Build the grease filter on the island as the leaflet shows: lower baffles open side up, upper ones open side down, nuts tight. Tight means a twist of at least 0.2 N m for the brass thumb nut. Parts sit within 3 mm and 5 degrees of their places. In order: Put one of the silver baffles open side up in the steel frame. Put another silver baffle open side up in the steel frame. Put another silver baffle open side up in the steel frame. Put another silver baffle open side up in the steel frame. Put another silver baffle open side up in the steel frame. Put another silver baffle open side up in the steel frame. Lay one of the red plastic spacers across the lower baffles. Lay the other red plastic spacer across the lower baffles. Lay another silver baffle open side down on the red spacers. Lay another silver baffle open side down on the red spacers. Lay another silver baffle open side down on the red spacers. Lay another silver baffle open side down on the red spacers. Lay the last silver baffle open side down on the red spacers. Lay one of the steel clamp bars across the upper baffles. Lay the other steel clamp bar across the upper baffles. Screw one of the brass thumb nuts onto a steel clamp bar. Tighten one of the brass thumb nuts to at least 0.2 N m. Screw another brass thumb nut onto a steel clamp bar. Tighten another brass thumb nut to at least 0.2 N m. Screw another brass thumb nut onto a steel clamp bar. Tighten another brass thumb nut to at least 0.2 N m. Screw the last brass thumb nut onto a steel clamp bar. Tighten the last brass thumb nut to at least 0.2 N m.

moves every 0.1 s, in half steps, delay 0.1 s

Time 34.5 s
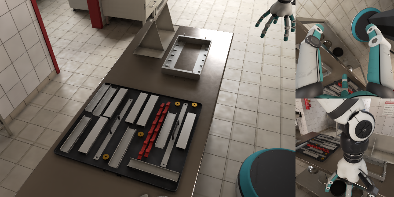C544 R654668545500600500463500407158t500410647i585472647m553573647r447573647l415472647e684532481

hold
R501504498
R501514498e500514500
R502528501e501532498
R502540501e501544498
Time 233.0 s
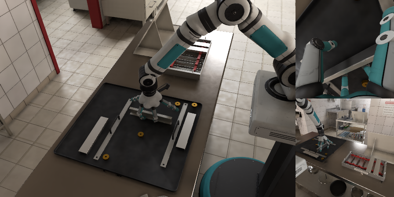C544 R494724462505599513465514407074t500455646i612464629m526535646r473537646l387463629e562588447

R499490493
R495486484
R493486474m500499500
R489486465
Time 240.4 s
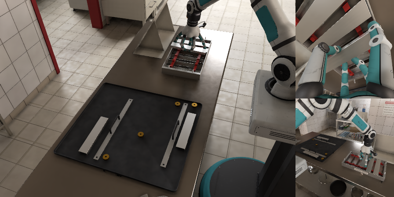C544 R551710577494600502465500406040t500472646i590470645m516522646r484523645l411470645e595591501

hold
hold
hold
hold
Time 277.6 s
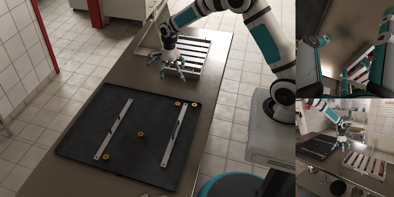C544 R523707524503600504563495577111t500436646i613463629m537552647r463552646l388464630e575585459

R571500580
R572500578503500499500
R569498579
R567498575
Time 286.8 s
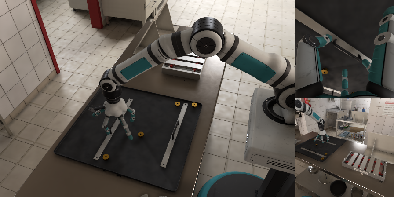C544 R455721443500600500563500578111t500436646i613463629m537552647r463552646l388464630e540604427

R504506502
hold
R502500501
Rt500502500m499498500r501498500l499500499
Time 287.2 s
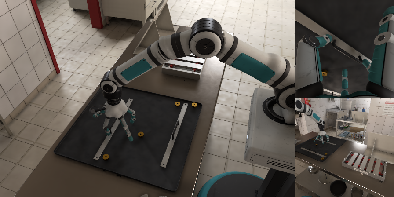C544 R455723444500600500563500578111t500436646i613463629m537552647r463552646l388464630e539605427

Rt500505500m497496500r503495500
Rt500508500m495493500r505493500
Rt500510500m494491500r506491500
Rt500502500m493490500r507491500
Rt500498500m501500500r507490500
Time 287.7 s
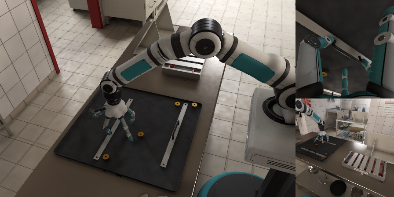C544 R455723444500600500563500578099t500442647i613463629m534547647r467545646l389464631e539605427

Rr507490500
Rt500505500i499500501m499498500r500499500
Rt500511499i497501503m495493499r501499499l501500500
Rt500516498i494502506m492488498r503496498l504501503
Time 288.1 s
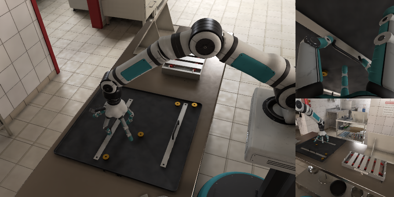C544 R455722444500600500563500578091t500441647i613463629m534547647r474536647l390464631e539605427

Ri492503507m492488498l506502505
Rt500515498i493503506m491485498r505494499l505502504
Rt500515498i494502505m491483498r503496499l503501502
Ri494502505
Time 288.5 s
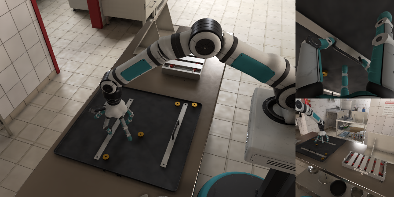C544 R455723444500600500563500578085t500445646i605466636m532548647r478531645l399467639e539605427

Ri494502504l500500499
Ri497501502m492482497
Ri498500501l497499498
R504496502i497501502
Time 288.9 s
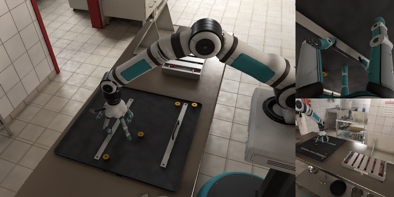C544 R455723444500600500563500578083t500445646i599468640m532548647r479529644l404469642e539605427

R504490502
R504480502
R504460502
R507444508
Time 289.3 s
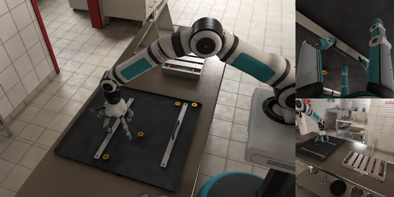C544 R455719444500600500563500578083t500445646i596469642m532548647r479529644l402468641e541602427

R514432521
R523432537
R535442554
R547458570m493481497l499500499
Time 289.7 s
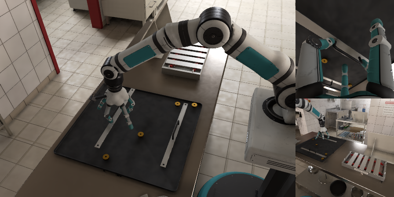C544 R459706451500600500563500578083t500445646i596469642m532548647r479529644l401468641e547594429

R554476582
R557488590
R558496591
R557496590
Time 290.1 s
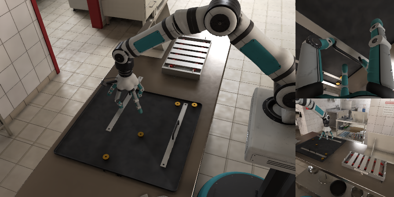C544 R471703470500600500563500578083t500445646i596469642m532548647r479529644l405469643e553590437

R557496590
R558496591
R559496590
R559496590
